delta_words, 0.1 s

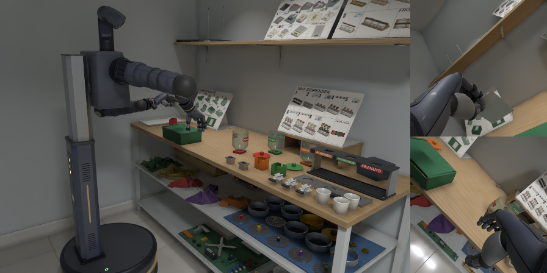R -50 411 1638, 0 100 0, 65 0 76, 70, tips 15 5 124, 21 89 125, 4 89 125, -12 90 122, -28 92 108. L -195 327 1986, 67 50 55, -39 87 -32, 0, tips 15 -40 124, 22 -51 125, 4 -50 125, -12 -46 121, -27 -49 110. Base. Camera 1354, 1 26 97, 100 -2 0

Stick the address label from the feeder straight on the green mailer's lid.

R right 1 near 1 tipaway 0t500500500i500499500m500500500r500500500l500500500 L right 0t501488496i498508496m501504498r500500500l500500500 B500500550
